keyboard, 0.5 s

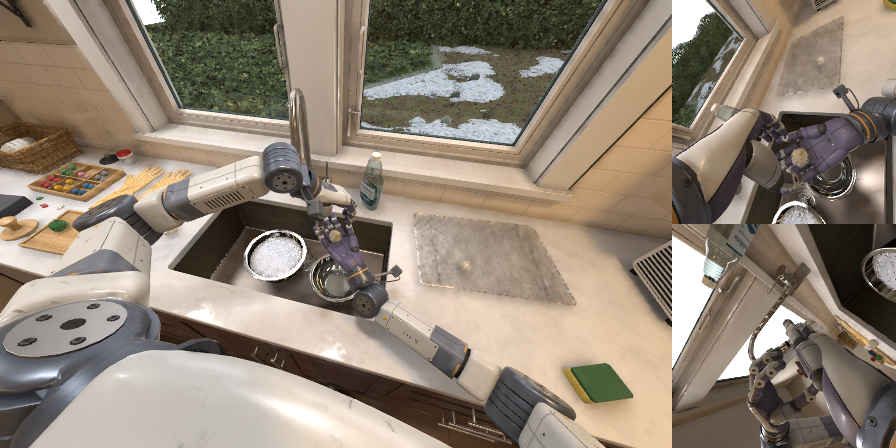R 13 420 401, -22 -88 41, -42 47 77, 29, tips 56 104 74, 27 143 97, 4 153 102, -18 145 98, -40 123 85. L 0 435 390, 0 100 0, -88 0 -47, 63, tips 15 -8 124, 21 -82 125, 4 -88 125, -13 -88 122, -28 -92 108. Base. Head 22 48. Camera 1548, 0 74 67, 100 0 0

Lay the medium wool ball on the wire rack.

R> x1 L> a1 f15 s2 x19 thumb 0 -4 0 index 0 2 0 middle 0 7 0 ring 0 8 0 little 0 6 0
